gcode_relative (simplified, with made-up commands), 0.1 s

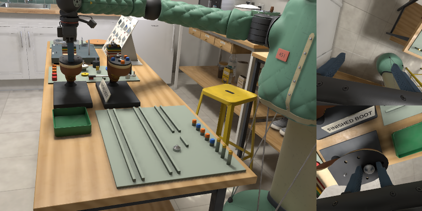R 900 -396 997, 0 0 -100, 25 97 0, 33. L 564 563 1156, 0 0 -100, 0 -100 0, 110. Base. Camera 1142 788 1306, -44 -81 -39, -89 45 7

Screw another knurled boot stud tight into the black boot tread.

T1 G91 G1 X-0.4 Y-0.3 Z0.3 A-0.1 B-0.1 C1.8 S13.4
